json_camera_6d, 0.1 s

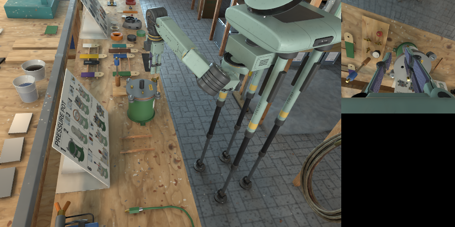R -82 -217 1198, -10 73 68, 45 64 -62, 33. Base. Camera 879, 10 -73 -67
{"arm": {"position": [-0.082, -0.217, 1.198], "rotation": [0.886, -0.242, 0.396, 0.452, 0.639, -0.622], "gripper": 0.033}, "base": [0.000, 0.000, 0.000]}

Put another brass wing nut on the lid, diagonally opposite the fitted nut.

{"arm": {"position": [-0.104, -0.233, 1.241], "rotation": [0.727, -0.408, 0.552, 0.679, 0.548, -0.489], "gripper": 0.033}, "base": [0.000, 0.000, 0.000]}
